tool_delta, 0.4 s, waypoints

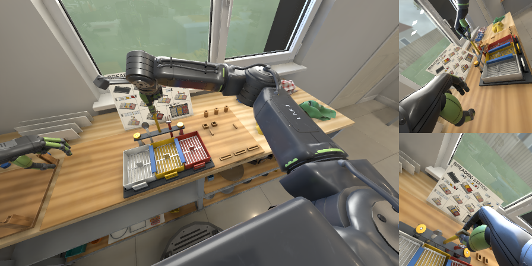R -186 327 421, -2 100 4, -30 -4 95, 0, tips 15 37 124, 16 54 125, 7 45 63, -10 42 56, -22 41 51. L -474 395 233, 14 97 21, -55 25 -80, 41, tips 15 -19 124, 24 -75 125, 6 -75 125, -10 -40 66, -21 -39 59. Base. Camera 1375, 0 75 66, 100 0 0

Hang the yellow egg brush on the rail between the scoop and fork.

R500500510500500500501t501508497i502492497m500500500r500500500l501499500 L500500500500500500501t500500500r500500499l501500500 B500500500
